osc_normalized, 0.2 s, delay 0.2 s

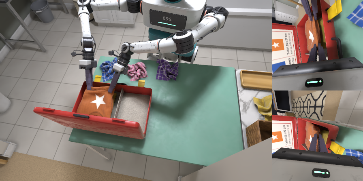R 580 -319 89, 69 22 -69, -68 -15 -72, 8. L 549 -190 89, 74 -18 -65, -68 -16 -72, 7. Base. Camera 917 225 932, -43 -28 -86, -41 91 -9

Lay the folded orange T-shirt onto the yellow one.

[0.003, 0.003, 0.005, 0.000, 0.000, 0.000, 0.60, -0.003, 0.003, 0.008, 0.000, 0.000, 0.000, 0.59, 0.000, 0.000, 0.000]
